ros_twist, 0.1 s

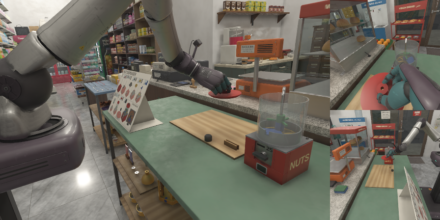R 691 29 213, 68 9 -72, 13 -99 0, 14, tips 16 27 124, 16 66 125, 7 45 62, -10 43 56, -22 42 51. Base. Camera 128 -511 391, 45 84 -31, 87 -50 -7

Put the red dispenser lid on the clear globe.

twist: {linear: {x: -0.015, y: -0.204, z: 0.126}, angular: {x: 0.00, y: 0.00, z: -0.38}}
gripper: {position: 0.000}
thumb: {thumb_x: 0.000, thumb_y: 0.000, thumb_z: 0.000}
index: {index_x: 0.000, index_y: 0.000, index_z: 0.000}
middle: {middle_x: 0.000, middle_y: 0.000, middle_z: 0.000}
ring: {ring_x: 0.000, ring_y: 0.000, ring_z: 0.000}
little: {little_x: 0.000, little_y: 0.000, little_z: 0.000}
cmd_vel: {linear: {x: 0.000, y: 0.000}, angular: {z: 0.00}}
